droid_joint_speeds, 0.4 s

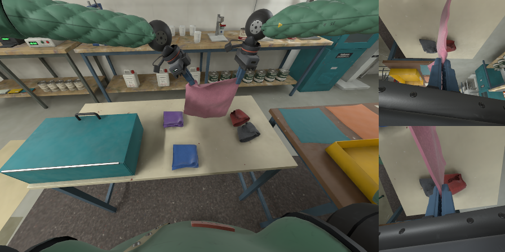R joints 127 55 -125 116 -70 75 -41, 679 -281 308, 0 8 -100, 100 6 1, 3. L joints 113 34 -108 115 113 -45 151, 669 -65 321, 3 -55 -83, 98 -15 14, 4. Torso joints 686. Base. Head -5 48. Camera 135 -8 626, 66 -6 -75, -9 -100 0

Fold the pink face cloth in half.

[-0.05, -0.02, 0.10, 0.01, -0.09, 0.15, 0.08, 1.00, -0.02, 0.02, -0.01, 0.03, -0.01, 0.07, 0.06, 1.00, 0.001, 0.000, 0.000, 0.000, 0.00, 0.00]
